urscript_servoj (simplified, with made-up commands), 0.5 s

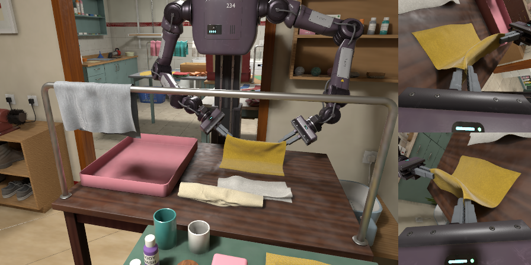R joints -12 23 -35 100 -38 -17 47, 310 70 91, 20 80 -56, 57 -56 -60, 2. L joints 1 76 -56 90 -20 39 65, 309 290 82, 20 -80 -56, -56 -57 60, 9. Torso joints 890. Base. Camera 1380 200 510, -91 -22 -35, -24 97 0
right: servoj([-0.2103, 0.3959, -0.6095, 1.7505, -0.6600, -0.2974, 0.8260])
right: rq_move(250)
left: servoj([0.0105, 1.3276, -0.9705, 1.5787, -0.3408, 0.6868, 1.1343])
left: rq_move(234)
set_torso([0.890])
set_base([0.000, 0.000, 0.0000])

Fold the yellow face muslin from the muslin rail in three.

right: servoj([-0.2086, 0.3421, -0.5726, 1.7409, -0.6686, -0.3850, 0.9865])
right: rq_move(255)
left: servoj([0.0212, 1.3112, -0.9243, 1.5858, -0.3791, 0.6172, 1.3329])
left: rq_move(243)
set_base([0.000, 0.000, -0.0001])
